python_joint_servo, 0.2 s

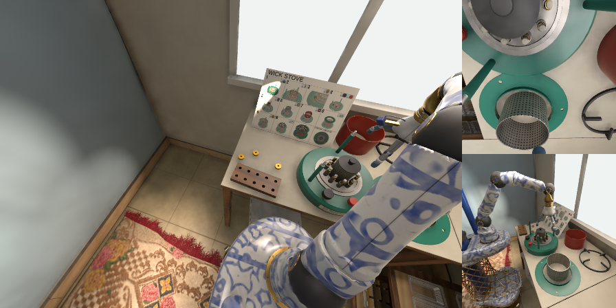R joints 19 29 -10 79 5 71 1, 521 -214 1031, 1 -2 -100, 86 -51 2, 142, tips 0 -90 142, 78 45 142, -78 45 142. Torso joints 500. Base. Camera 8 196 1516, 54 17 -82, 32 -95 1
arm.servo_j([0.340, 0.504, -0.180, 1.385, 0.094, 1.248, 0.010])
arm.gripper.move(0.142)
arm.move_thumb(0.000, -0.090, 0.142)
arm.move_index(0.078, 0.045, 0.142)
arm.move_middle(-0.078, 0.045, 0.142)
torso.move(0.500)
base.move(0.000, 0.000, 0.000)

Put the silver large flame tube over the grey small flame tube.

arm.servo_j([0.373, 0.501, -0.183, 1.381, 0.106, 1.258, -0.027])
base.move(0.015, -0.053, 0.004)
